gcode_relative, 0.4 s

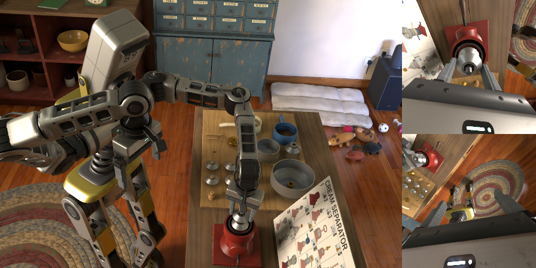R 354 -192 1330, 0 0 -100, 0 -100 0, 110. L 509 102 966, 0 0 -100, -98 -18 0, 58. Base. Camera 840 -676 2036, -41 63 -66, 82 57 4

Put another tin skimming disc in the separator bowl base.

T2 G91 G1 X0.5 Y0.0 Z-11.8 A0.0 B0.0 C0.0 S54.5
